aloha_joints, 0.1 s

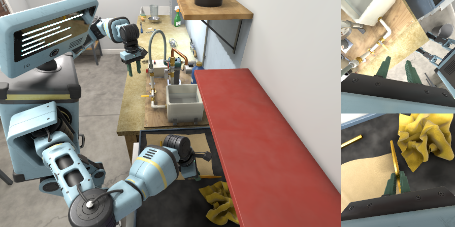R joints 114 81 -102 110 -112 72 -122, 478 -490 40, 37 -18 -91, -42 -91 1, 11. L joints 129 28 -89 102 111 -97 -1, 429 98 211, 0 0 -100, -97 -25 0, 41. Torso joints 474. Base. Camera 201 -816 746, 32 67 -67, 90 -43 0
[2.257, 0.495, -1.550, 1.772, 1.944, -1.697, -0.011, 0.37, 1.995, 1.414, -1.777, 1.925, -1.947, 1.248, -2.130, 0.10, 0.474, 0.000, 0.000, 0.000]

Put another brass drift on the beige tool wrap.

[2.258, 0.494, -1.549, 1.771, 1.944, -1.698, -0.011, 0.37, 2.084, 1.390, -1.846, 1.973, -1.960, 1.322, -1.961, 0.00, 0.473, 0.000, 0.000, 0.000]
